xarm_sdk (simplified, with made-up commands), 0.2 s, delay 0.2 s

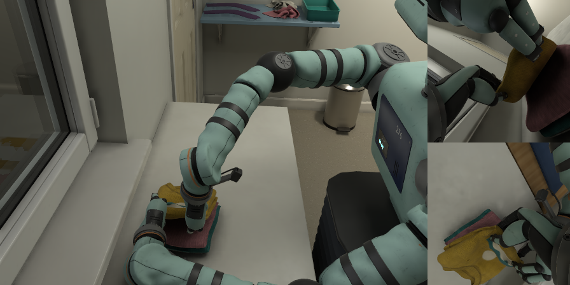R 513 66 913, 13 -70 -70, 8 71 -70, 4, tips 14 33 104, 17 48 105, 3 50 104. L 611 60 912, 29 -69 -67, 7 71 -70, 3, tips 14 -33 103, 18 -49 105, 4 -48 106. Base. Camera 429 658 1542, 6 -81 -58, -100 -8 1
right.set_servo_cartesian([512.9, 66.1, 912.5, -134.9, 8.7, -177.9])
right.set_gripper_position(39)
right.move_thumb(13.6, 32.8, 103.9)
right.move_index(16.5, 48.3, 105.2)
right.move_middle(3.3, 49.8, 104.4)
left.set_servo_cartesian([611.3, 59.7, 911.7, -133.6, 14.9, -170.6])
left.set_gripper_position(34)
left.move_thumb(13.9, -32.8, 103.1)
left.move_index(18.4, -48.8, 105.3)
left.move_middle(3.9, -48.5, 105.7)
base.move(0.0, 0.0, 0.0)

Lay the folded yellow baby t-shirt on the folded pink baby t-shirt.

right.set_servo_cartesian([514.4, 75.2, 893.4, -133.8, 8.7, -177.9])
right.set_gripper_position(5)
right.move_thumb(15.1, 49.5, 96.8)
right.move_index(17.2, 36.9, 100.7)
right.move_middle(3.6, 45.3, 102.5)
left.set_servo_cartesian([612.7, 68.0, 892.5, -133.0, 14.7, -170.4])
left.set_gripper_position(0)
left.move_thumb(14.3, -48.2, 96.7)
left.move_index(17.1, -36.1, 100.0)
left.move_middle(4.0, -42.1, 102.7)
base.move(0.1, 0.2, 0.0)
